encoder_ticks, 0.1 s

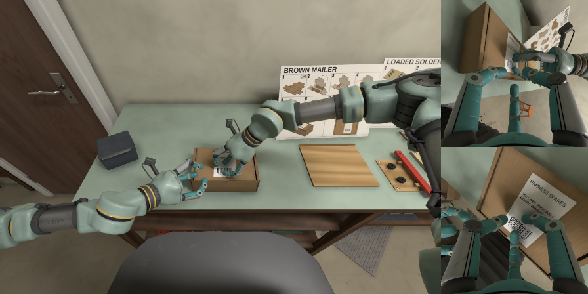R joints 95 28 -117 105 -92 42 -33, 471 -8 944, 1 50 -87, 2 -87 -50, 29, tips 0 -22 146, 20 11 147, -20 11 147. L joints 42 53 -78 143 14 -56 -95, 413 66 981, 65 -64 -41, 42 -14 90, 31, tips 0 24 147, 20 -12 146, -20 -12 146. Torso joints 427. Base. Head 0 49. Camera 103 1 1459, 66 0 -75, 0 -100 0
3129,2364,720,3237,998,2531,1677,29,0,-22,146,20,11,147,-20,11,147,2522,2655,1160,3670,2210,1407,965,31,0,24,147,20,-12,146,-20,-12,146,427,0,0,2048,2049,2601

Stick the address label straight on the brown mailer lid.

3126,2365,716,3242,996,2529,1683,31,0,-22,147,19,17,148,-22,13,148,2521,2656,1160,3668,2209,1410,964,31,0,24,147,21,-12,147,-20,-12,146,428,0,0,2048,2049,2601
